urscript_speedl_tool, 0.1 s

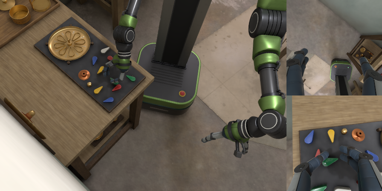R -82 1188 631, -50 83 -24, -65 -17 74, 27, tips 0 -22 146, 12 21 147, -12 21 146. L 367 972 252, -2 100 -8, -98 0 21, 126, tips 0 75 145, 12 -74 147, -12 -74 147. Base. Camera 1264, 6 91 41, 100 -7 0

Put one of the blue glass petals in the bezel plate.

speedl(in_tool([-0.005, -0.094, 0.016, 0.19, 0.13, -0.32]), a=5) # right
rq_move(201) # right
set_thumb([0.000, 0.000, 0.000]) # right
set_index([0.000, 0.000, 0.000]) # right
set_middle([0.000, 0.000, 0.000]) # right
speedl(in_tool([0.003, 0.000, 0.002, 0.00, 0.00, 0.00]), a=5) # left
rq_move(0) # left
set_thumb([0.000, 0.000, 0.000]) # left
set_index([0.000, 0.000, 0.000]) # left
set_middle([0.000, 0.000, 0.000]) # left
set_base([0.000, 0.000, 0.00])
